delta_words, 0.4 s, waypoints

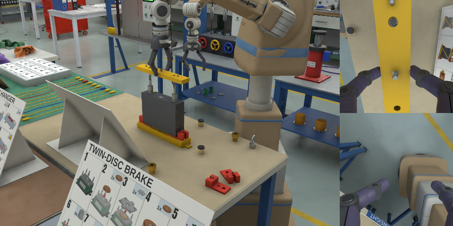R 115 565 1874, 0 100 0, 100 0 -5, 64, tips 0 -19 146, 0 62 147. L -38 425 1371, -1 100 -1, -71 -1 -71, 37, tips 0 26 146, 0 -28 147. Base. Camera 1510, 0 40 91, 100 1 0

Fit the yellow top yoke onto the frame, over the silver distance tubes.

R right 0t500500499i500500500 L right 2 down 9 near 1 close 15t500471487i500544478 B500500500
